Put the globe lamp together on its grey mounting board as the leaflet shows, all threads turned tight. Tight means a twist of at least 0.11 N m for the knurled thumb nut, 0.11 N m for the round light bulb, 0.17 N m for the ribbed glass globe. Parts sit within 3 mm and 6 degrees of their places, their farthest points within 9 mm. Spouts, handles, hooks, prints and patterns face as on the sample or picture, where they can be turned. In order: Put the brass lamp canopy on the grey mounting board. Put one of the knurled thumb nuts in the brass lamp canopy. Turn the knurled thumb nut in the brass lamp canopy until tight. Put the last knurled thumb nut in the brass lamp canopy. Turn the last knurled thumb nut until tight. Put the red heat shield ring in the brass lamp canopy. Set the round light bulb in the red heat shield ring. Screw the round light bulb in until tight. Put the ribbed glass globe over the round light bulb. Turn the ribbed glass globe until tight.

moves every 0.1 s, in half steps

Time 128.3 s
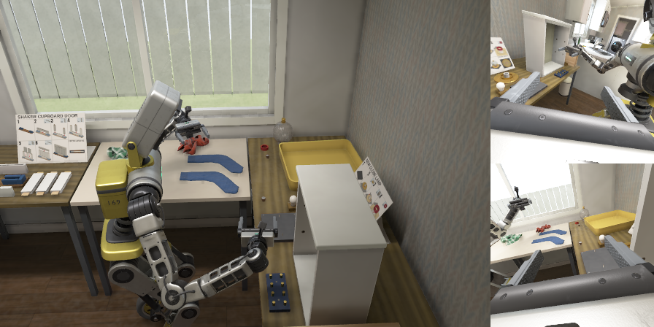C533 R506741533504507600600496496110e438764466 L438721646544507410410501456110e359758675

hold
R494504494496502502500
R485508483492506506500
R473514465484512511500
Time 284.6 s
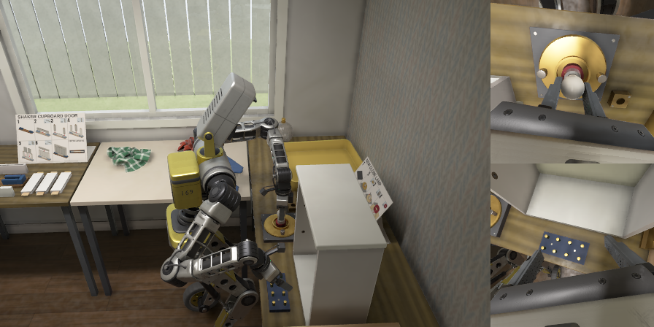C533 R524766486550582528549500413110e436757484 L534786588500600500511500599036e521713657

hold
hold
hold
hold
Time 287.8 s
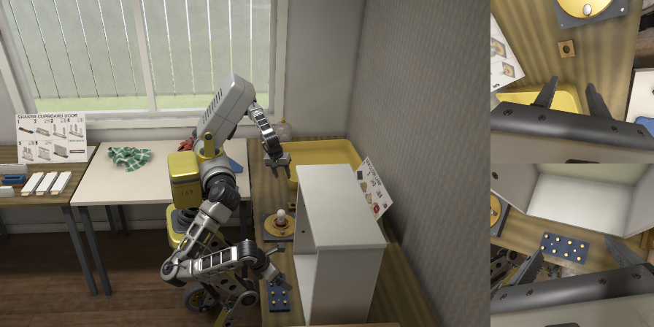C533 R524766486550582528549500413110e436757484 L538764632527596508409523534050e495701694

L506494558494464492490e457498532
L504494560494464490500
L504494562494464490500
L504496562494464490500
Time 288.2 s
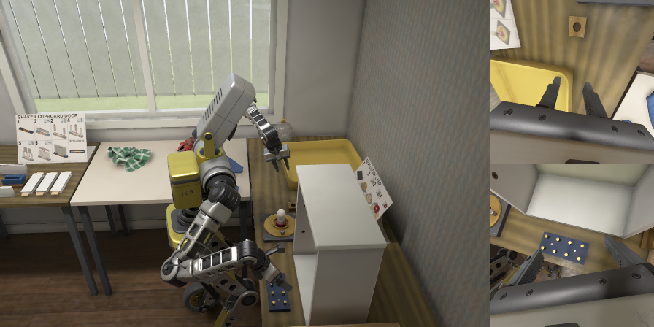C533 R524766486550582528549500413110e436757484 L539762645531594511405531507040e485701701

L506496562492464490500
L504496564492464490500
L504494566492464490500
L506496566492464490500
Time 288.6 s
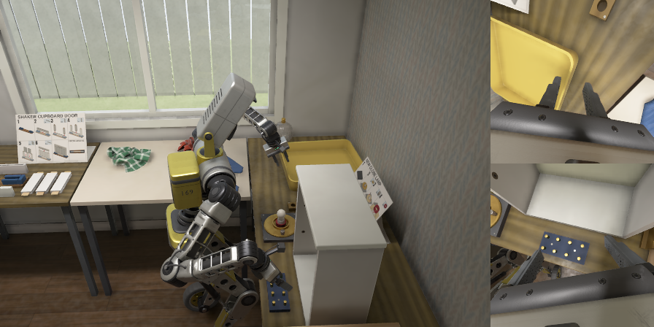C533 R524766486550582528549500413110e436757484 L539761657534593514408536483040e474704706

L506496566492464490500
L506496568492464490500
L504496568492464490500
L504498568492464490500
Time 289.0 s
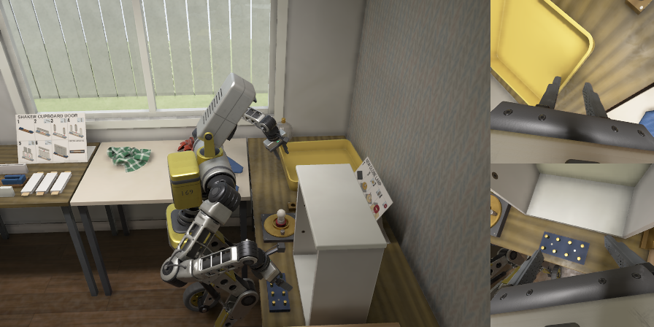C533 R524766486550582528549500413110e436757484 L541760673537591518421541454040e465707709

L505498570492464490500
L505496570492464488500e464502505
L505496570492464488500
L507496570492464488500
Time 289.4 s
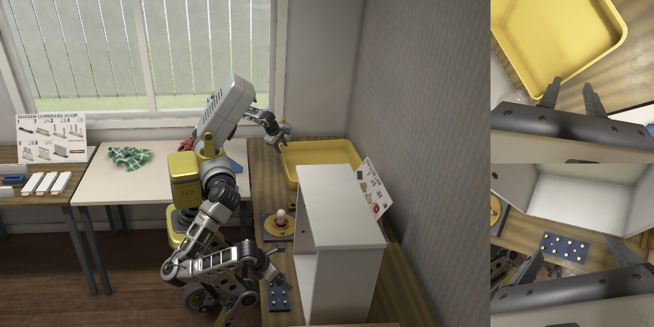C533 R524766486550582528549500413110e436758484 L542760688539589522440543432040e457708711

L507498570492464488500
L505498572494464488500
L505498572492464488500
L505498570491466486500
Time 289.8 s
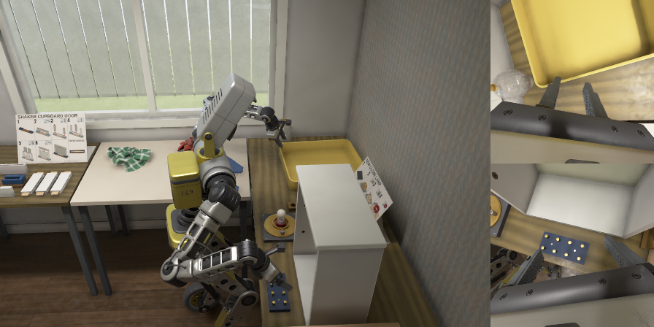C533 R524766486550582528549500413110e436758484 L543759704540588527465542416040e452710711

L505498570491466486500
L505496572491466486500
L505496572491464486500
L505498572493464486500
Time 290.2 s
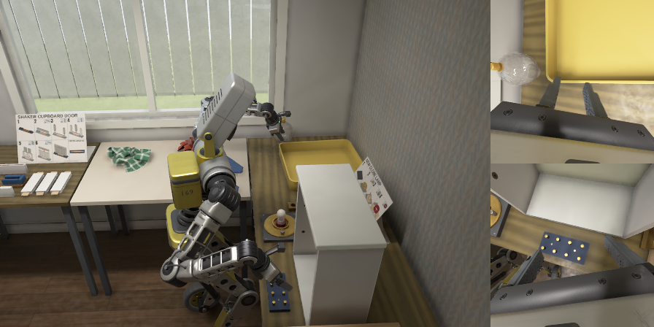C533 R524766486550582528549500413110e436758484 L544759719541585532492538408040e449711711

L507496572493466486500
L507496570491466484500
L505496570491466484500
L505498570493466484500
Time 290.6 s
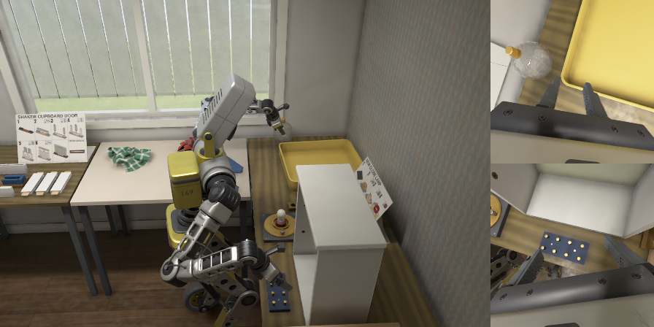C533 R524766486550582528549500413110e436758484 L545758735541583537520532407040e450712711

L505496570493466484500e508494498
L505496570493466484500
L505494570493466482500
L504496568493466482500
